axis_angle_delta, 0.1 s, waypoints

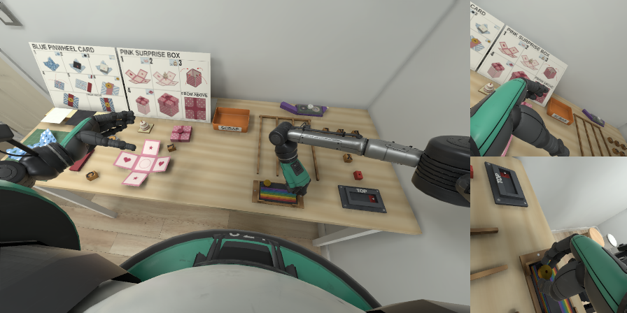R 353 -169 50, 1 0 -100, -74 -67 0, 24, tips 15 26 124, 24 65 126, 6 66 126, -10 40 66, -21 39 59. L 349 321 285, 43 -84 -34, -90 -44 -4, 96, tips 15 12 123, 21 -106 124, 4 -106 125, -13 -107 122, -28 -104 102. Base. Camera 80 9 618, 55 7 -84, 12 -99 0

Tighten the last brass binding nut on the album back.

right position: 0.0 -0.1 0.0; rotation: -0.26 -0.02 -0.97 0.7; gripper: 1.9; thumb: 0.0 0.4 0.0; index: 0.0 -0.2 -0.1; middle: 0.0 -0.3 -0.1; ring: 0.0 0.0 0.0; little: 0.0 0.0 0.0
left position: 0.0 0.0 0.0
base: 0.0 0.0 0.0
